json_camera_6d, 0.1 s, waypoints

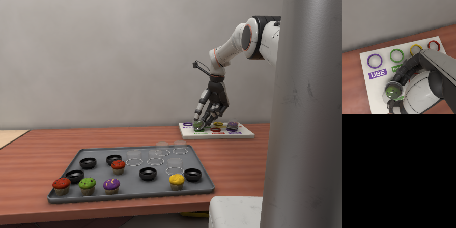R 138 26 1088, -48 87 -5, 53 34 77, 49, tips 21 30 177, 34 100 178, 9 101 178, -14 58 86, -31 57 78. Base. Camera 1143, 0 -97 -22
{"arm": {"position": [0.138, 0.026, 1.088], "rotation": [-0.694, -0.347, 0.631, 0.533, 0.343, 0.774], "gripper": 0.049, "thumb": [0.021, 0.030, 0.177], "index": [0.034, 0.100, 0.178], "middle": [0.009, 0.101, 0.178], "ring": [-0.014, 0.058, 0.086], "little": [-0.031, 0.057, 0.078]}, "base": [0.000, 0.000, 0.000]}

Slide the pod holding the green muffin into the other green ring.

{"arm": {"position": [0.138, 0.027, 1.088], "rotation": [-0.699, -0.345, 0.626, 0.533, 0.333, 0.778], "gripper": 0.035, "thumb": [0.022, 0.033, 0.176], "index": [0.034, 0.098, 0.178], "middle": [0.009, 0.099, 0.178], "ring": [-0.015, 0.058, 0.086], "little": [-0.030, 0.057, 0.079]}, "base": [0.000, 0.000, 0.000]}
